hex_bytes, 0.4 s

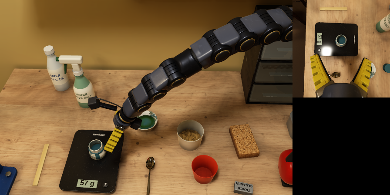R -140 682 503, -51 86 9, 17 -1 99, 81. Camera 824, -5 73 68, 100 7 0

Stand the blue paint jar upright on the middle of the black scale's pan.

done
